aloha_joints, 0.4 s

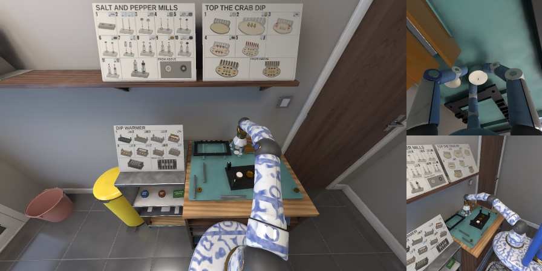R joints 20 68 26 49 -27 67 -119, 684 -108 32, 1 0 -100, -50 87 -1, 35, tips 0 -23 144, 23 11 145, -25 11 146. Torso joints 582. Base. Camera 25 150 756, 76 -1 -65, -2 -100 0
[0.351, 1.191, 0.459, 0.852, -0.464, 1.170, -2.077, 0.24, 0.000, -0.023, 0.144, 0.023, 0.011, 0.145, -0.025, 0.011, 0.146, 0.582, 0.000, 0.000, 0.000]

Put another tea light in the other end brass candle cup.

[0.376, 1.103, 0.469, 0.906, -0.448, 1.206, -2.078, 0.13, 0.000, -0.021, 0.143, 0.013, 0.008, 0.142, -0.015, 0.008, 0.142, 0.582, 0.000, 0.000, 0.000]
